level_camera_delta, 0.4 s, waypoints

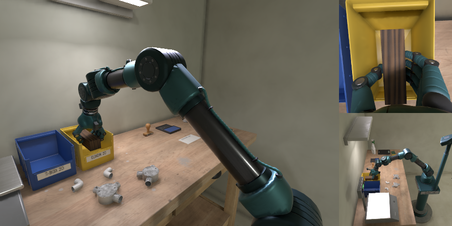R -367 338 750, -26 93 27, 71 -1 71, 42, tips 0 -34 144, 35 26 146, 12 26 147, -12 27 147, -35 28 146. Camera 434, 1 27 96, 100 -2 0

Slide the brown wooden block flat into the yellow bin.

R494548505500500501485t500526492i500486496m500485496r500484496l500496499
